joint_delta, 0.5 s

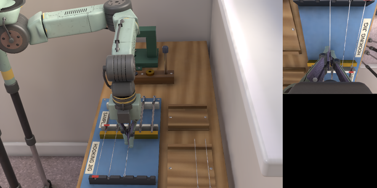R joints -8 94 87 102 -95 -92 2, 595 -346 43, 0 0 -100, -99 11 0, 0. Torso joints 589. Camera 645 -1151 785, 0 81 -59, 100 -4 -6

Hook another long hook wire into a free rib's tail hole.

R499498500514501500487500
